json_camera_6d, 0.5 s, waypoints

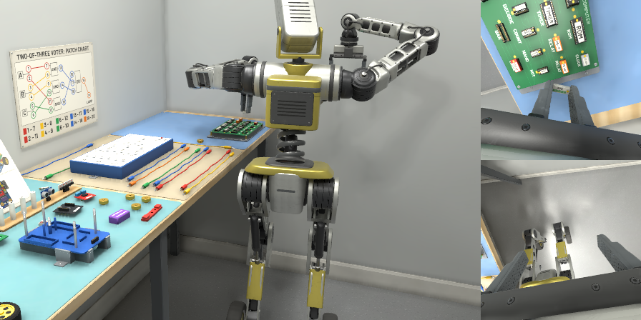R 416 -328 1951, -1 95 30, 98 7 -18, 110. L 24 -228 2243, -8 96 25, -67 -24 70, 26. Base. Camera 536, 2 -95 -30
{"right": {"position": [0.416, -0.328, 1.951], "rotation": [0.192, -0.294, 0.936, 0.981, 0.070, -0.180], "gripper": 0.110}, "left": {"position": [0.024, -0.228, 2.243], "rotation": [-0.738, 0.110, -0.665, -0.669, -0.241, 0.703], "gripper": 0.026}, "base": [0.000, 0.000, 0.000]}

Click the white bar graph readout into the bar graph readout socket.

{"right": {"position": [0.416, -0.328, 1.950], "rotation": [0.192, -0.294, 0.936, 0.981, 0.070, -0.180], "gripper": 0.110}, "left": {"position": [0.038, -0.211, 2.189], "rotation": [0.149, 0.218, -0.965, -0.989, 0.031, -0.145], "gripper": 0.000}, "base": [0.000, 0.000, 0.000]}
